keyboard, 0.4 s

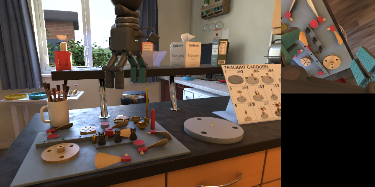R -36 79 491, -1 100 0, -46 0 -89, 111. Base. Camera 311, 0 21 98, 100 0 0

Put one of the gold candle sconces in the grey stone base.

> d14 f42 w62 k1 q13 j3 x49
